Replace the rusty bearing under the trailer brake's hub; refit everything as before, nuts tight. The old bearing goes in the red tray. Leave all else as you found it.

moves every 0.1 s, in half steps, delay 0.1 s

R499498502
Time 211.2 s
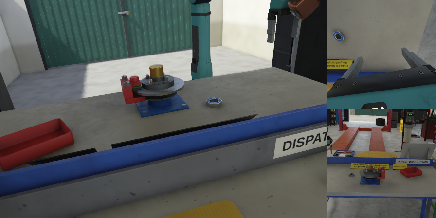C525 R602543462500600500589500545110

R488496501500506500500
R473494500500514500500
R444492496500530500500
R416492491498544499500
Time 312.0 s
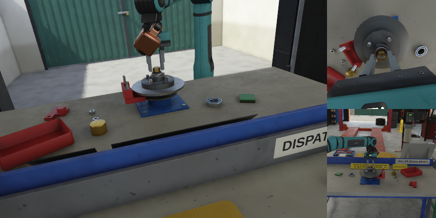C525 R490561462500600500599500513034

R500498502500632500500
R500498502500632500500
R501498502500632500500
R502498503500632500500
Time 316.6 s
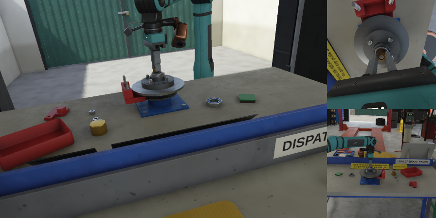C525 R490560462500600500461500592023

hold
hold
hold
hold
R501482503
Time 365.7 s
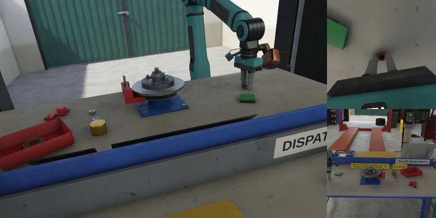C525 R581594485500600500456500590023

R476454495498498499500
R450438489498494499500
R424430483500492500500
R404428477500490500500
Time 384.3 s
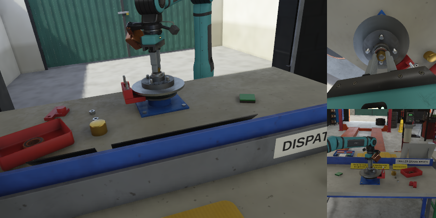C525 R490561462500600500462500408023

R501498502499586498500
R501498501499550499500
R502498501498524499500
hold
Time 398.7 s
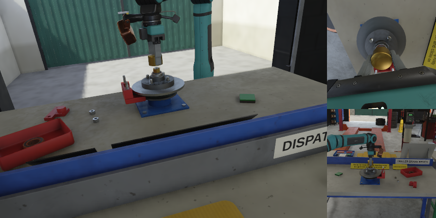C525 R490554462500600500535500407050

R503538503
R501540503
R501536503
R501530503
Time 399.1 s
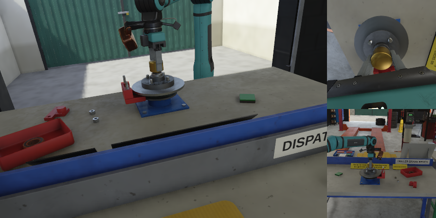C525 R490561462500600500535500407050

R501526503
R501526503
R501526503
R501532503
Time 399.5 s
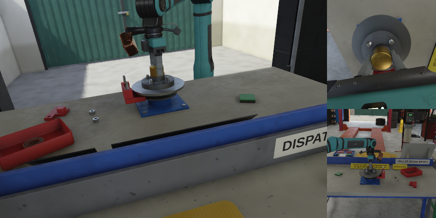C525 R490564462500600499535500406050

R501534503
hold
hold
hold
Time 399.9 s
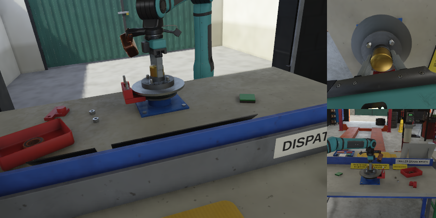C525 R490565462499600500535500406050

R501518503
R502510501
R502502501
R501494503
hold
R501492503
hold
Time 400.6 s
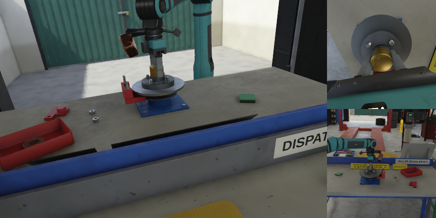C525 R490565462500600500535500406050

hold
hold
hold
R499488502
R497482501
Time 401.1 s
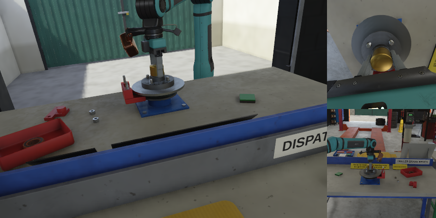C525 R490565462500600500535500407050

R497486501
R499500502
R501512503
R501514503
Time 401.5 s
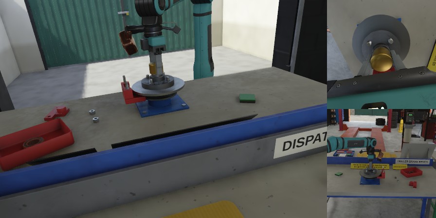C525 R490563462500600500535500407050

hold
R501502503500500500513
hold
R499498502
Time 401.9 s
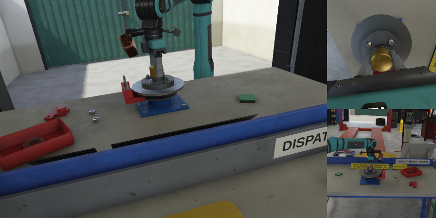C525 R490565462500600500535500406054

hold
R500494504
R501486503
R501472503
R501452503
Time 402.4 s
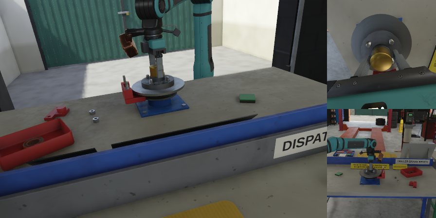C525 R490565462500600500535500406063

R501440503
R501440503
R501452503
R501472503
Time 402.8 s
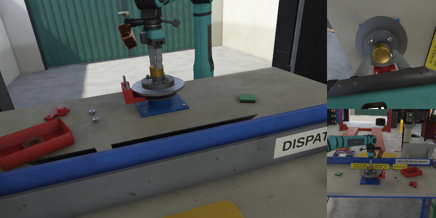C525 R490556462500600500535500406063

hold
hold
R501496503500500500460
R501496503500500500460
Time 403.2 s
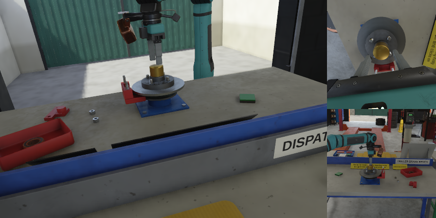C525 R490553462500600500535500406063

R501496503500500500465
hold
R500500504
R500510504
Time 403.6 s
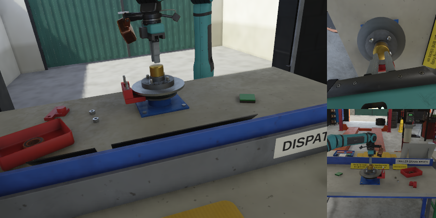C525 R490553462500600500535500406018

R499520502
R499528502
R499530502
R501530503
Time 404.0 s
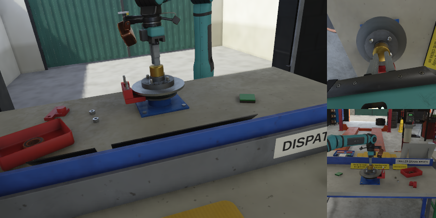C525 R490556462500600500535500407018

R501536503
R501538503
hold
hold
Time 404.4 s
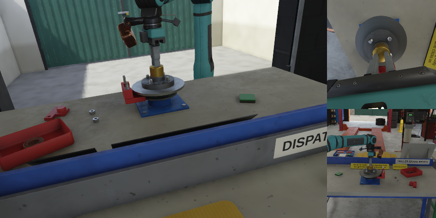C525 R490557462500600499535499406018

R501524503
R501512503
R501500503
R501490503
R501486503
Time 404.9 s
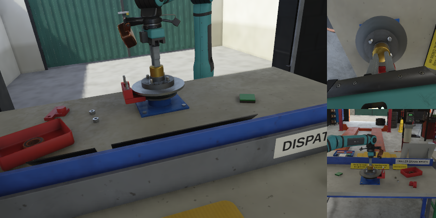C525 R490557462500600500535500406018

R500488504500500500540
R500492504500500500540
R500496504500500500537
hold
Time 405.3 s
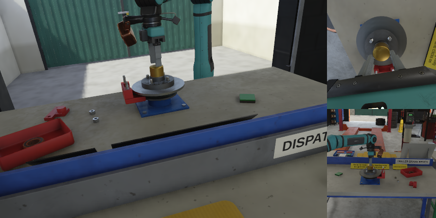C525 R490555462500600500535500407058

R501500503
R501510503
R501522503
R501532503
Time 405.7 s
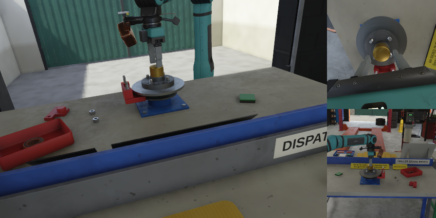C525 R490556462500600500535500407063

R501534503
R501524503
hold
hold
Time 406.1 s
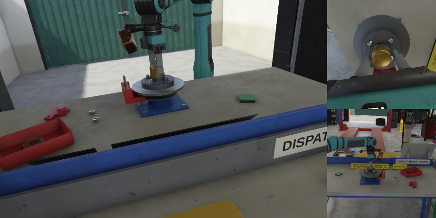C525 R490562462500600500535500407063

hold
R501496503498500499460
R501498503498500499460
R501498503500500500460
R501498503500500500490
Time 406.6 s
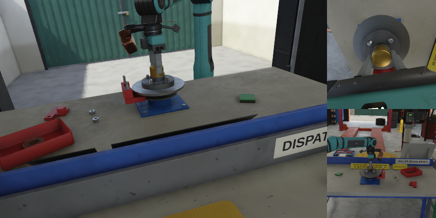C525 R490562462500600500535500407050

R501496503500500500490
R501494503500500500490
R501492503
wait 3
R501494503
R501496503500500500513
hold
R501498503
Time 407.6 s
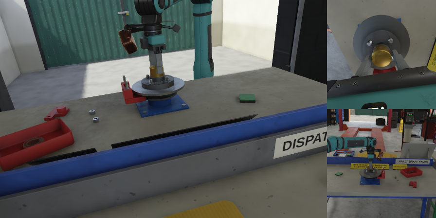C525 R490562462500600500535500407063

hold
R501496503
R501482503
R501464503
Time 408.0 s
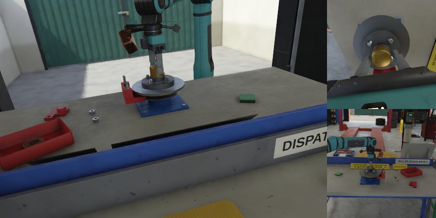C525 R490562462500600500535500407063

R502444501
R510436502499496502500
R543454499500486500500
R579482494500474500500
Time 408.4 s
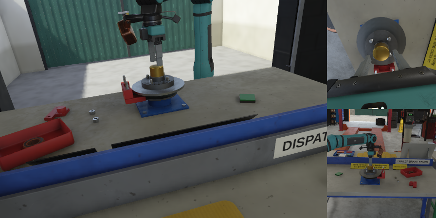C525 R492552462500600500538500407063

R610512491500464500500
R617530490498462499500
R619540493498460499500
R617544492498462499503
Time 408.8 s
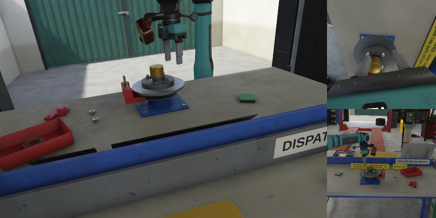C525 R508555460500600500554500416063

R618548491500462500500
R617550490500462500500
R617552491498462499500
R616552490500462497500
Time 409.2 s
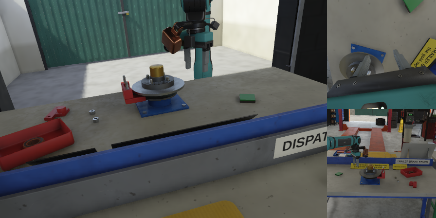C525 R528564458499600500572501431066

R617554491500462497500
R615556489499462498500
R613558490499462498500
R612556491499464498500
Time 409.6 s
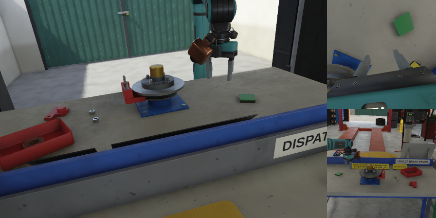C525 R548573456499600500586501449066

R608556493499466498500
R600554492499468498500
R580546494499474498500
R556536496499482498500
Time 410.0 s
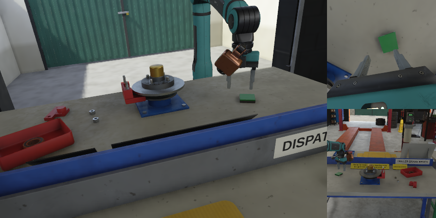C525 R566583454500600500595500468066

R531520498499490498500
hold
hold
hold
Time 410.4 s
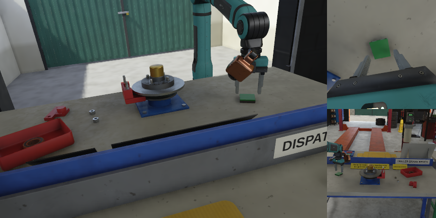C525 R572587454500600500597500474066

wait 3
R501512504
R501528504
R499538504
R499536502
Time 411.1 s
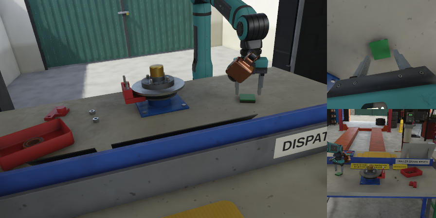C525 R572589454500600500597500474066

R499524502
R501510502500500500460
R501502502500500500460
R501498502500500500460
